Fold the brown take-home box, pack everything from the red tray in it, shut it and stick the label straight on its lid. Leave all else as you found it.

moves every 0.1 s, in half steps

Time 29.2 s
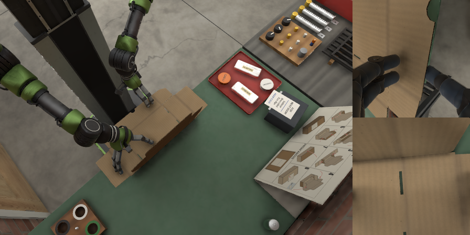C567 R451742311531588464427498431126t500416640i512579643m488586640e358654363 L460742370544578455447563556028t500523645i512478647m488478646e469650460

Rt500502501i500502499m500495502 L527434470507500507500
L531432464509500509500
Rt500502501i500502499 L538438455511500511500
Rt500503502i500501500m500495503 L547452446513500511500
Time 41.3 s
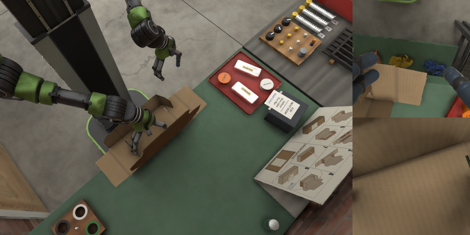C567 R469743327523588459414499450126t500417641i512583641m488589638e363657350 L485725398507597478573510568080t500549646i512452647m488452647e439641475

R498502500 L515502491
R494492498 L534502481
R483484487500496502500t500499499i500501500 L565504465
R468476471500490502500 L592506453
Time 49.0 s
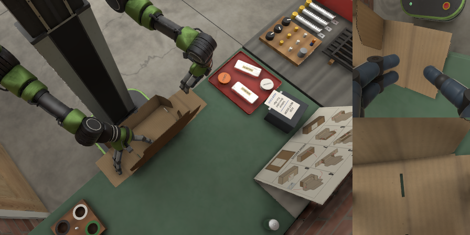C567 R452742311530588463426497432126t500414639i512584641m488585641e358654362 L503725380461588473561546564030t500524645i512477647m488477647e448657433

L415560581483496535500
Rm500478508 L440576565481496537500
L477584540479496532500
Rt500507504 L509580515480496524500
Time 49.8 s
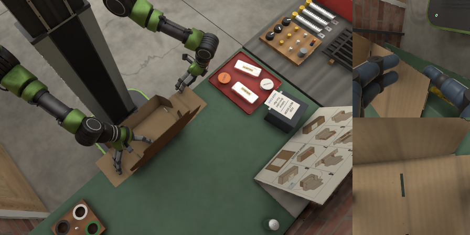C567 R452742311530588463426497432126t500415640i512584641m488584641e358654362 L499743387443570457545570555030t500524645i512477647m488477647e448657429

hold
hold
hold
hold
L502494500t500496500i500505500m500505500
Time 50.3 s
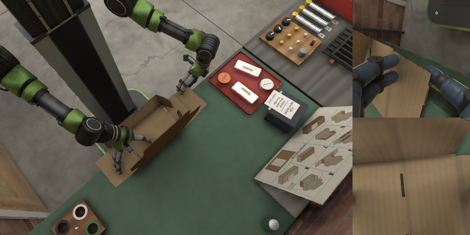C567 R452742311530588463426496432126t500415639i512584641m488584641e358654362 L499743386444570456546570554029t500524645i512477647m488477647e449657428

L504488502t500495500i500506500m500506500
L506478502
L508468503t500495500i500506500m500506500
L508462501t500495500i500506500m500506500
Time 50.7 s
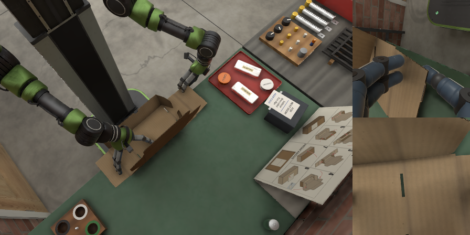C567 R452742311530588463426496432126t500415639i512584641m488584641e358654362 L500739386444570456546570554017t500518645i512484647m488484647e448657428

L508458497502500498500t500495500i500506500m500506500
Rm500478507 L505458488t500495500i500506500m500506500
L504458480504500496500t500495500i500506500m500506500
L502460474504502496500t500501500i500506500m500506500
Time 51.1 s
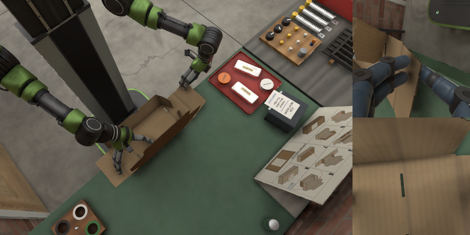C567 R452742311530588463426496432126t500415639i512584641m488583640e358654362 L501732384445572457547569555005t500513646i512491647m488491647e447657429

L502460472504502496500t500499500i500503500m500503500
Rm500479508 L501462468506502495500t500496498i500503498m500503498
Rt500507504 L499464466507500493500t500489496i500505497m500505497
L495464463509502491500t500485493i500509495m500509495
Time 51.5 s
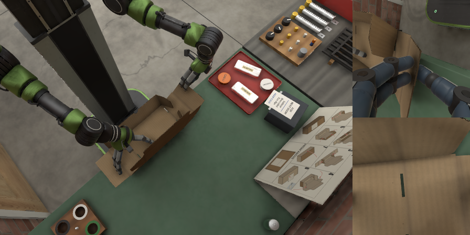C567 R452742311530588463426497433126t500415640i512584641m488583640e358654362 L501726380448576461550565558000t500510644i512495645m488494646e447657430

L491464463509502489500m500509495
Rm500480508 L483462458511502483500i500508496m500510495
L474460456516502477500t500489495
Rt500506503 L464460451518502471500
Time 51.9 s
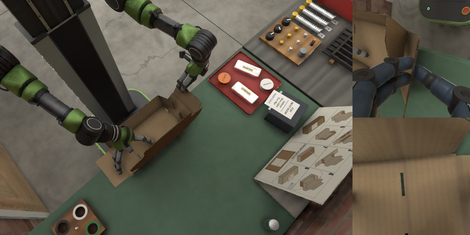C567 R452742311530588463425497433126t500416640i512584641m488583641e358654362 L498720374455584468557554562000t500509644i512496645m488494645e446657433

L456462448519502465500
Rm500480508 L456470452518502457500
Rt500505502m500481508 L461484459516502451500
L468506471511500445500
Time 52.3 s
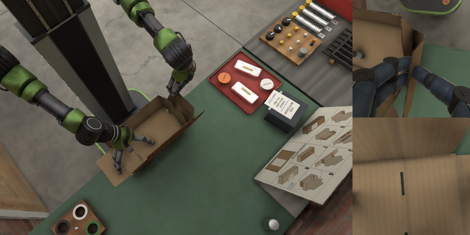C567 R452742311529588462425497433126t500416640i512584641m488583641e358654362 L492716368474594478567535566000t500509643i512495645m488494645e448656440

Rt500504502 L476528478503498442500
L483550485499496442500
Rm500482508 L487564489498494446500t500491497i500510496m500511495
L489572489500494452500
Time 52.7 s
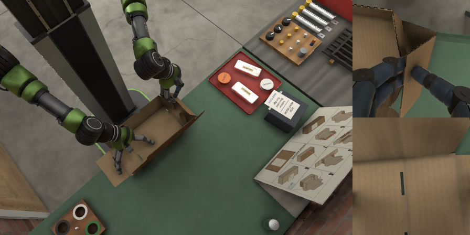C567 R452742311529588462425496433126t500416640i512584641m488583642e358654362 L489723365510598481573506568000t500508643i512494646m488492647e452655447

Rt500503502 L491570489501494460500i500511495m500514493
Rm500483507 L493550489
Rt500502501 L497520490497498492500m500516491
L499478490495502510500
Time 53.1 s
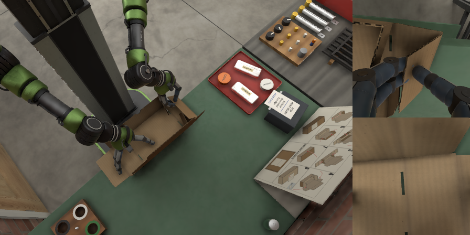C567 R452742311529588462426496433126t500417641i512584641m488583642e358654362 L489730365523596483571495570000t500510644i512495645m488491648e456656445

Rm500483506 L499446488494506526500
Rt500501501m500484506 L497430484493508534500
Rt500501500 L494430479493508538500
Rm500484505 L492444481493506532500
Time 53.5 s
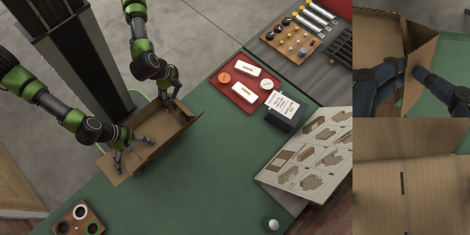C567 R452742311529588462425496433126t500416640i512584641m488582642e358654362 L487719363505598480573510567000t500509644i512495646m488493647e453655446

Rt500501500m500485505 L493462483496504524500
L495480488497502514500
Rm500486506
hold
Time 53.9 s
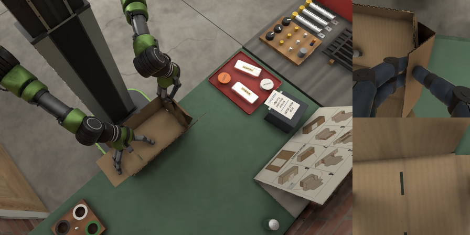C567 R452742311529588462425496433126t500415639i512584641m488582641e358654362 L486715362498598479573516566000t500509644i512495646m488493646e452655445

Rt500501501
Rm500487506
hold
Lt500496499i500505498m500507497
Rm500488505 Lt500501500i500501500m500501500
Lt500501500i500498500m500498500
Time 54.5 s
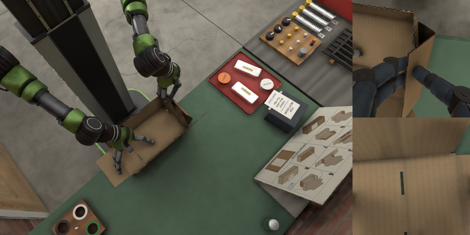C567 R452742311529588462426496433126t500416640i512584641m488583641e358654362 L486715362497598478573517566000t500510644i512495646m488493647e452655445

Lt500503500i500497500m500497500
Lt500503500i500496499m500496499
Rt500500501m500489505 Lt500509501i500489500m500490500
Rt500500501 Lt500520501i500481501m500482500
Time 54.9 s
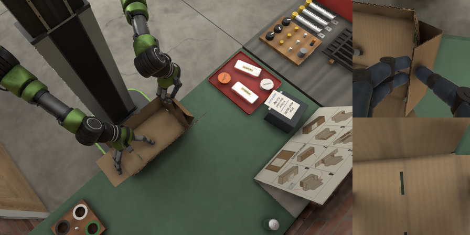C567 R452742311529588462426496433126t500415640i512584641m488582641e358654362 L486715362497598478573517566008t500514644i512490646m488488646e452655445

Rt500499500 Li500482501m500483500
Rt500500499m500490504
Li500494500
Li500497500m500498500
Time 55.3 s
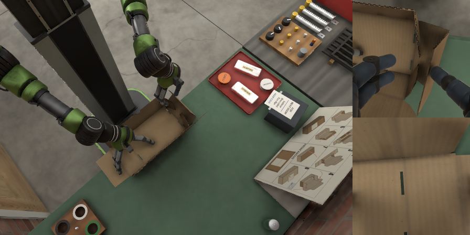C567 R452742311529588462426496433126t500415640i512584641m488583641e358654362 L486715362497598478573517566043t500532645i512473647m488472646e452655445

Rm500491505
L502500500
hold
R498502502m500491504 L518494501500502506500
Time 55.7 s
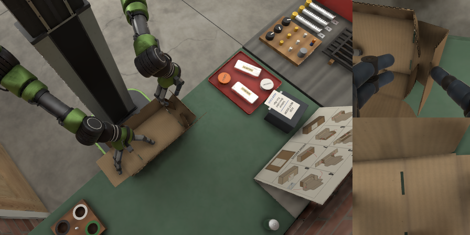C567 R452742311529588462426496433126t500415639i512584641m488583642e358654362 L487715362497598478573517566044t500533645i512471647m488471646e452655445

R498478502 L542486507497506516500
R498446504504494498500m500492503 L567478520496508530500
R499414508504490498500 L587476537495508540500
R498408524506476500500m500505497 L596488552492504546500t500498500
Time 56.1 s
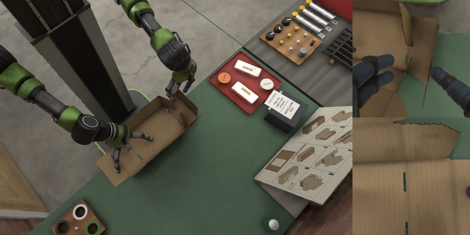C567 R452733312531589466428498430126t500415639i512584641m488575645e355654364 L497712365479595476571532563044t500533645i512471647m488471646e448656441

R498426546512452503500m500508496 L597506560492502548500
R497448566516430503500m500508496 L587532559490500545500
R498464578518416499500m500505498 L574556548488498543500
R499474584519410494500 L553564534487498535500
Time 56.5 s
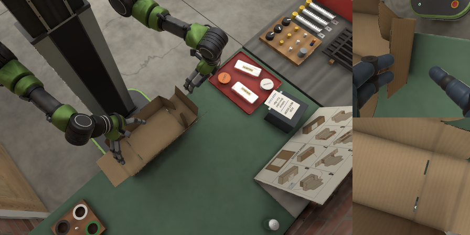C567 R451724323539591486460504408126t500415639i512584641m488583641e356653366 L511718374454584470559554560042t500531645i512471647m488471646e452657429

R499482588519410488500 L534554521490498525500
R498502578517424485500 L515534513493498513500
R495534558513444487500 L503516506
R495564536509466493500
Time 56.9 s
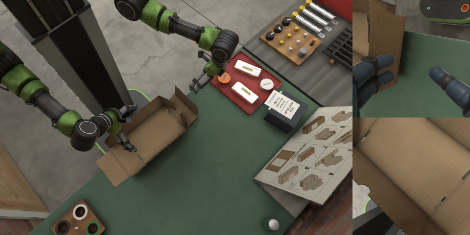C567 R451726335546588512500513401126t500415639i512584641m488584641e360655363 L514723376448578466554561558042t500531645i512471647m488471646e458658425

R499580518504484496500
R500578506
R500564502500500500500
R500544500500504500500
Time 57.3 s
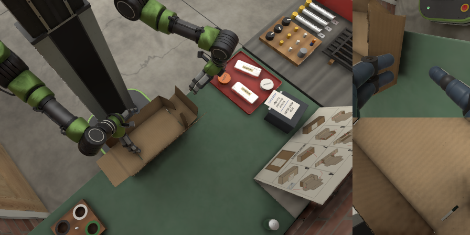C567 R452738336547587515505515401126t500415639i512584641m488584641e364656359 L514723376448578466554561558042t500531645i512471647m488471646e458658425

R502526500500506500500 L500500502
R504516502500512502500
R510514503502520502500
R516512501506528502500m500497502
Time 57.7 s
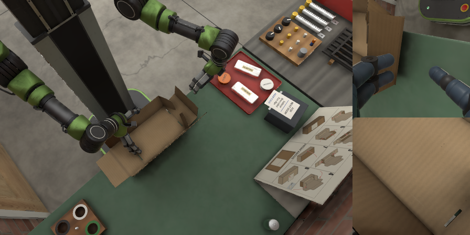C567 R454739336547588508497511401126t500415639i512584641m488587639e364656359 L514724377448578466554561558042t500531645i512471647m488471646e458658425

R518510499508534501500
R516508499508534501500m500495503
R514508499508530499500m500494503
R510508501508524499500
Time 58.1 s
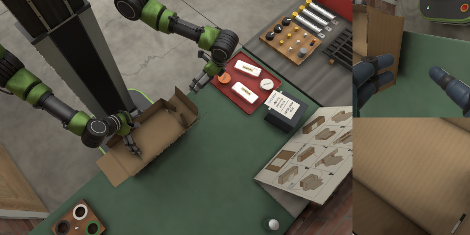C567 R457740336548588501482511402126t500415639i512584641m488588639e361655359 L514724376448578466554561558042t500531645i512471647m488471646e458658425

R504508502508516499500m500492504
Rm500491505
Rm500490505
Rm500489506
